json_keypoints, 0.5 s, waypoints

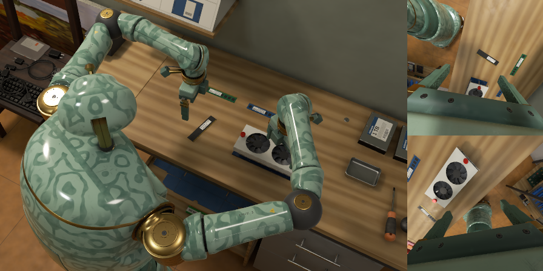R 546 -175 232, 0 0 -100, -17 -99 0, 110. L 446 127 237, -1 0 -100, 87 48 -1, 110. Base. Camera -130 -583 1419, 37 42 -83, 77 -64 2
{"right": {"points": [545.5, -175.9, 351.5, 556.6, -111.4, 231.7, 534.7, -239.5, 231.3]}, "left": {"points": [447.2, 127.0, 356.5, 503.1, 158.3, 236.0, 389.4, 95.3, 237.1]}, "base": [0.0, 0.0, 0.000]}

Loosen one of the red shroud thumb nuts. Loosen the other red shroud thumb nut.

{"right": {"points": [545.6, -175.3, 279.2, 556.5, -111.0, 159.3, 534.5, -239.1, 159.1]}, "left": {"points": [447.5, 127.1, 284.8, 503.2, 158.2, 164.2, 389.6, 95.1, 165.5]}}
